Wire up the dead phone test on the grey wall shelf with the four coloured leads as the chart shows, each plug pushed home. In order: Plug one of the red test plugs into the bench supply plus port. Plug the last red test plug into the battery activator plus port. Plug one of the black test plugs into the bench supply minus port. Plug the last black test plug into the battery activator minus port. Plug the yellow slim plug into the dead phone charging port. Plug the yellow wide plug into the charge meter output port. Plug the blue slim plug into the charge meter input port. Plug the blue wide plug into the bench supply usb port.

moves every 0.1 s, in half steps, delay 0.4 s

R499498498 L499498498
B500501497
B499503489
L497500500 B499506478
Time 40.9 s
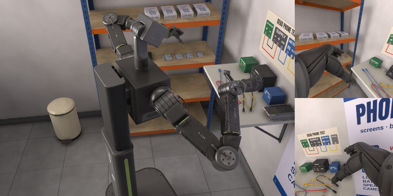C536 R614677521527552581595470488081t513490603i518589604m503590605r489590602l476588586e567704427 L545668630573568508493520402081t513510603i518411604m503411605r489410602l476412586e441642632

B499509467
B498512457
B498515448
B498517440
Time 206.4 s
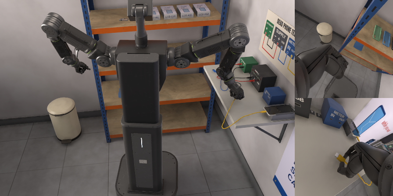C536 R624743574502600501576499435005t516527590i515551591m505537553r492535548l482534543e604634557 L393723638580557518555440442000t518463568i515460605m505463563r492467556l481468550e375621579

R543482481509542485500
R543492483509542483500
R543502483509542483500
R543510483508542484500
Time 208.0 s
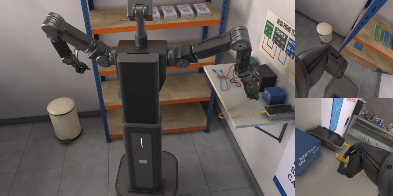C536 R648738565533594504510501400005t516527590i516551591m505537553r492535547l482535543e604636554 L393723638580557518555440442000t518463568i515460605m505463563r492467556l481468550e375621579

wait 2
R504504499498500507500
R508508501497500515500
R514512502494502525500
R515516503494502531500
R517520505493502533500
R519520505492502535500
R525518506493502533500e521538529
R531516503492502529500e522538537
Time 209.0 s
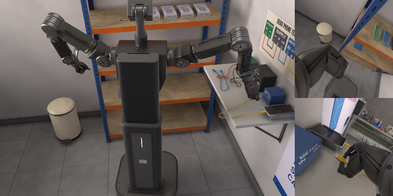C536 R649739565526596502509499400005t516527590i516551591m505537553r492535547l482535543e605638555 L393723638580557518555440442000t518463568i515460605m505463563r492467556l481468550e375621579

R534512504497502518500e516530533
R531508503e512522524
R520502502500500503500
hold
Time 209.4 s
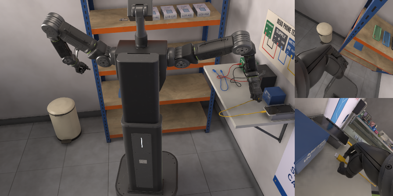C536 R652743566506600497508497400005t516527590i516551591m505537553r492535547l482535543e609645558 L393723638580557518555440442000t518463568i515460605m505463563r492467556l481468550e375621579

R502498499
hold
hold
R510500500
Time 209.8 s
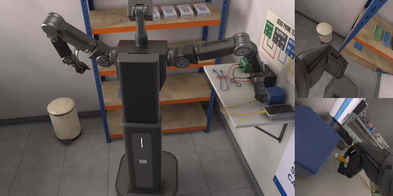C536 R657745567497600495508496400005t516527590i516551591m505537553r492535547l482535543e611649563 L393723638580557518555440442000t518463568i515460605m505463563r492467556l481468550e375621579

R518500501499500498500e504510512
R521500501e505510516
R518500501e505508516
R515498503
R513498500500500500500
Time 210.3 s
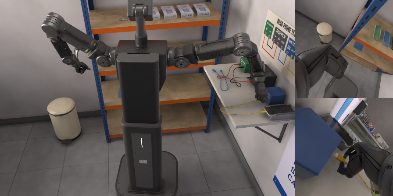C536 R658744567497600495508496400005t516527590i516551591m505537553r492535547l482535543e612649563 L393723638580557518555440442000t518463568i515460605m505463563r492467556l481468550e375621579

hold
R504498499t501515492i503484489r499501499
hold
hold
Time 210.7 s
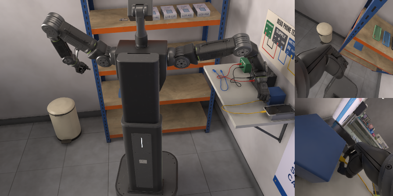C536 R661745567497600495508495400005t516527590i516551591m505537553r492535547l482535543e612651565 L393723638580557518555440442000t518463568i515460605m505463563r492467556l481468550e375621579

R504500502500504497500t502518490i504482487
R508500504501510494500t502520489i504481486
R509502505501518492500t503521488i505479485e504508517
R509502505501522489500e503504523
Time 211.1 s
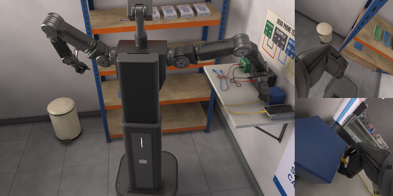C536 R662744567497600495508495400005t515527590i515551592m505537553r491536547l482535543e613652566 L393723638580557518555440442000t518463568i515460605m505463563r492467556l481468550e375621579

R508502504500514490500t504521487e502500522
R508500501499502493500e500494516
R510498497500484500500
R511496494499472506500
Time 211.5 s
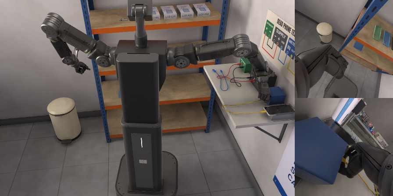C536 R662745567499600495502495400005t513527590i515551592m505537553r491536547l482535543e613652567 L392723638580557518555440442000t518463568i515460605m505463563r492467556l481468550e375621579

R511496494500472510500
R510496497499482511500
R510498503499502506500
R509500505500520497500
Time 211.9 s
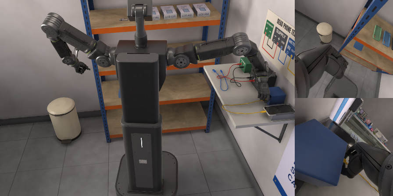C536 R663745568503600495499495400005t512527590i515551592m505537553r491536547l482535543e613652570 L392723638580557518555440442000t518463568i515460605m505463563r492467556l481468550e375621579

R508502507501526492500t507521488i505479484
R508502507503524490500
R510500503500506497500
R510498500500490503500
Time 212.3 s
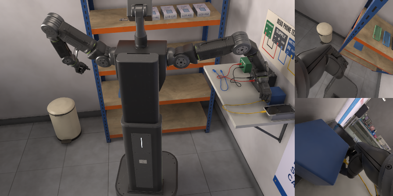C536 R664744567499600494510495401004t511527590i515551592m505537553r491536547l482535543e613651569 L392723638580557518555440442000t518463568i515460605m505463563r492467556l481468550e375621579

R509498498499486506500t508521487
hold
hold
hold
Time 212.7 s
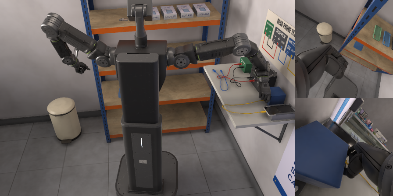C536 R664745568502600495498495400004t510528590i515551592m505537553r491536547l482535543e613653570 L392723638580557518555440442000t518463568i515460605m505463563r492467556l481468550e375621579

R508502501501512494500
R508502504501522489500
R508502504502524486500t508520488
R510502503503514488500
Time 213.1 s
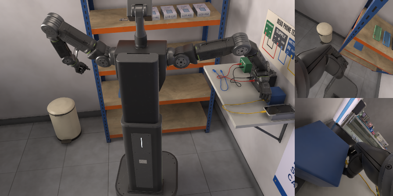C536 R664744568500600495504495400004t512528590i515551592m505537553r491536547l482535543e613652570 L392723638580557518555440442000t518463568i515460605m505463563r492467556l481468550e375621579

R510502500502496493500
R510502497500478500500
R509500495497464510500
R511498494498462517500
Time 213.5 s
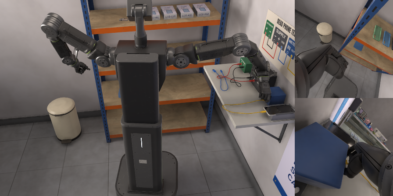C536 R665745568505600494494495400004t511528590i515551592m505537553r491536547l482535543e613653570 L392723638580557518555440442000t518463568i515460605m505463563r492467556l481468550e375621579

R511498494497472522500
R510498497499488521500
R510498500498508514500
R507500502500524503500
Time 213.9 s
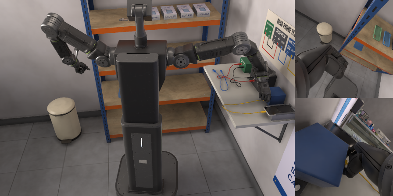C536 R665745568506600495503495400004t514528590i515551592m505537553r491536547l482535543e613651570 L392723638580557518555440442000t518463568i515460605m505463563r492467556l481468550e375621579

R507500502501532492500e504514512
R505502503503530485500
R506502501501512489500
R506500498500494497500
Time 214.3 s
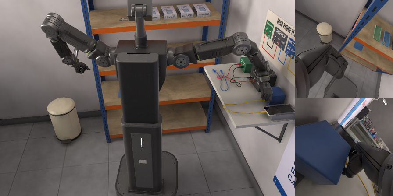C536 R665744567495600494513495401004t515528590i515550592m505537553r491536547l482535543e613652570 L392723638580557518555440442000t518463568i515460605m505463563r492467556l481468550e375621579

R506500498501488502500t506520490
hold
hold
R506500498500498500500
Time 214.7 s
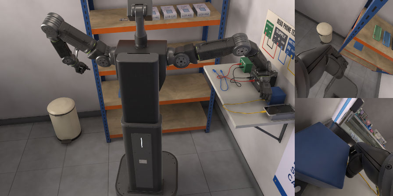C536 R665745568500600495498495400004t514528590i515550592m505537553r491536547l482535543e613653571 L392723638580557518555440442000t518463568i515460605m505463563r492467556l481468550e375621579

hold
hold
hold
R504500499t503511496i502488493
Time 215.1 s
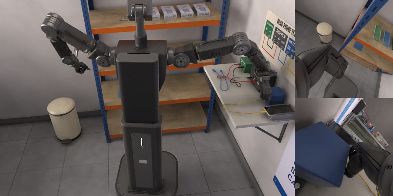C536 R665745568500600495503495400004t515528590i515550592m505537553r491536547l482535543e613652571 L392723638580557518555440442000t518463568i515460605m505463563r492467556l481468550e375621579

R500500500t500499500i500499500
Ri500501500
R499498498t500498500i500502500
R493484498502500499500t500498500i500502499
R485470497502498496500t500497501i500502500
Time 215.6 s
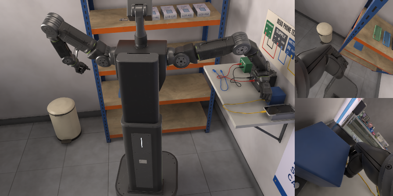C536 R665745568500600495504495400004t514527590i515550592m505537553r491536547l482535543e613652571 L392723638580557518555440442000t518463568i515460605m505463563r492467556l481468550e375621579

R476464496503496488500t500494500i499507499m500499504r500499503l500499502
R469468494504496479500t500496500i499506500m500499506l501498503
R467476493506494475500m500498506r500498506l501498505
R465480492507494474500i500501500m500500505r500500504
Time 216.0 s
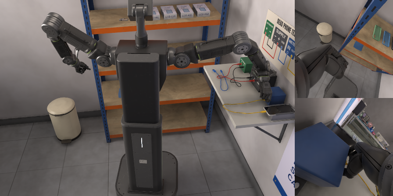C536 R665743568501600495504495400008t514525590i515553592m505537553r491536547l482535543e613651571 L393723638580557518555440442000t518463568i515460605m505463563r492467556l481468550e375621579

R467482493507494474500m500500504r500500503l500500503
R468482495508494475500m500501503r500500502
R473486496507496479500l500500502
R481490495504498486500
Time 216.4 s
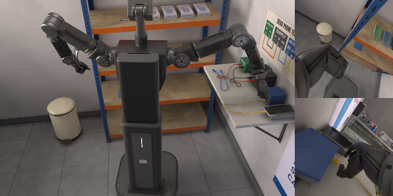C536 R661738567513599498507497400015t514520590i514559592m505536558r491534551l482533547e609640572 L393723638580557518555440442000t518463568i515460605m505463563r492467556l481468550e375621579

R488494497r500500501
R493498498500500497500
Rr500500501
hold
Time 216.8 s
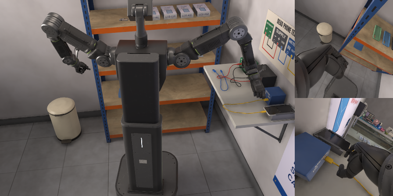C536 R656735566528596503510500401015t514520590i514559592m505536562r491534554l482533549e605632573 L393723638580557518555440442000t518463568i515460605m505463563r492467556l481468550e375621579

Rr500499501
hold
R498498507500496497500t500502500i500498500
R493496521501490494500t501505499i501495498m500500499r500500499l501500499
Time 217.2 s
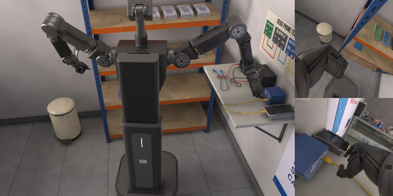C536 R655735566530595503510500401015t514520590i514559592m505537562r491534555l482533550e604630574 L393723638580557518555440442000t518463568i515460605m505463563r492467556l481468550e375621579

R486492540498482488500t500502499i500498499m500500501r501500500l501500500
R477490557496476485500t500500501i500501500
R471486572495470481500t500498501i500502501m500500501
R466486583495466478500i500501501
R466486586496464475500r499500500
R466486589496462475500
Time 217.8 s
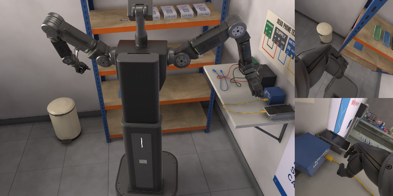C536 R654735569532595504515499401010t514523590i515555590m505537562r492534555l482533550e603629576 L393723638580557518555440442000t518463568i515460605m505463563r492467556l481468550e375621579

R466484589497462477500
R466484589497462477500
R466486589497462477500e502514534
R466486589495460478500e494510556
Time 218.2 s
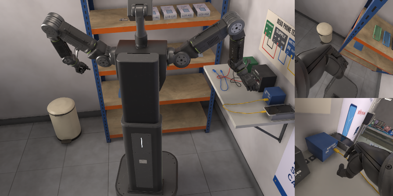C536 R649732583543590508533493406013t514522591i514557592m505537563r492534556l483533550e602628581 L393723638580557518555440442000t518463568i515460605m505463563r492467556l481468550e375621579

R467490590492458483500e487506567
R466494591489458493500e485504561
R469498589487460503500e485500545
R472502584483462511500e488498527
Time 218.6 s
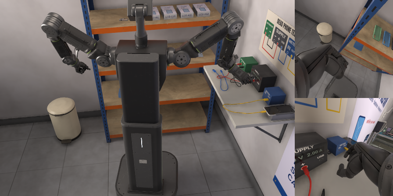C536 R644729599552584516552484416013t514521591i514557592m505537563r491533556l482533550e602629586 L393723638580557518555440442000t518463568i515460605m505463563r492467556l481468550e375621579

R476504576481464518500e492496512
R479508570480468523500
R480508567480468526500e496494501
R481510566480470526500e502502499
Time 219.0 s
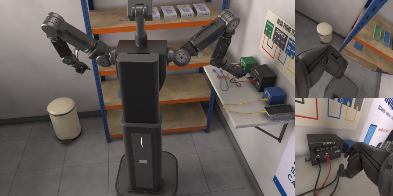C536 R638728615552582524569476432013t514521591i514557592m505537563r491533556l482533550e600630596 L393723639580557518555440442000t518463568i515460605m505463563r492467556l481468550e375621579

R481510566479470525500e513512490
R481510566479470525500e513516494
R481510566480468526500e505512506
R481510566480468526500e498508520
